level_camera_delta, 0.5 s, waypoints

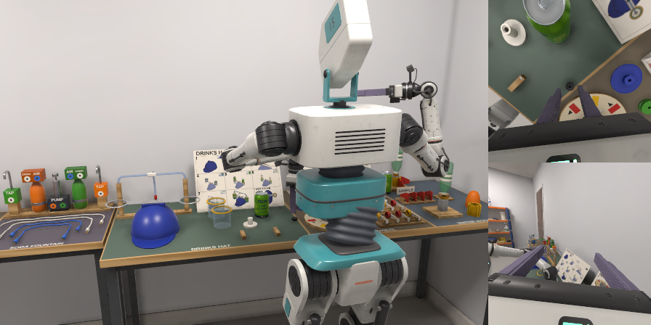R 462 140 1611, -94 7 34, 35 7 93, 128. L 213 635 1601, 0 100 0, 39 0 92, 42. Base. Camera 693, 0 26 97, 100 1 0

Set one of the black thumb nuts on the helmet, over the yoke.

R500500500 L499542500500500500500 B500500500
